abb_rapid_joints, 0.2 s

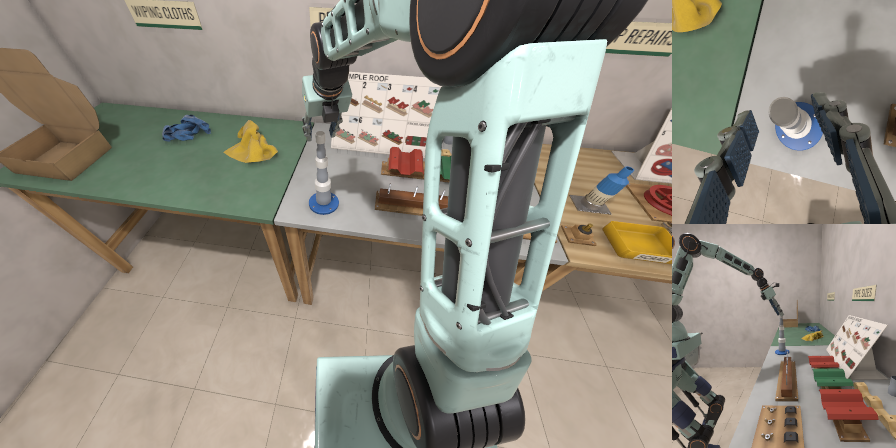R joints -8 21 8 95 -6 35 4, 638 160 297, 48 12 -87, 25 -97 0, 55. Torso joints 360. Base. Camera -4 133 690, 63 -1 -78, -2 -100 0
MoveAbsJ [-8.3,20.8,8.3,94.7,-5.7,35.1,4.3], vmax, fine, tool0;
g_MoveTo 55.4;
Set_torso [360.2];
Set_base [0.0,0.0,0.0];

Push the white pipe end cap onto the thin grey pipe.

MoveAbsJ [-7.8,16.9,8.6,95.8,-5.0,37.5,3.8], vmax, fine, tool0;
Set_base [-0.1,0.0,0.0];
